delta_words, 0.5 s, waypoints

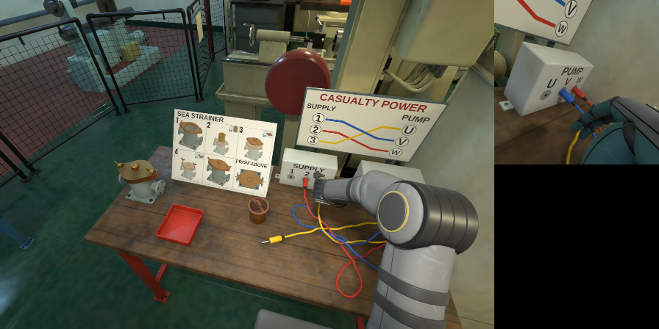R 339 642 472, 14 95 30, 98 -16 7, 56, tips 13 5 104, 18 73 105, 3 74 105. Base. Camera 755, 0 70 72, 100 0 0

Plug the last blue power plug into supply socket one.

R right 90 down 12 near 117 tipnear 15 ccw 28 tipright 13 open 1t500500500i500500500m500500500 B500500500
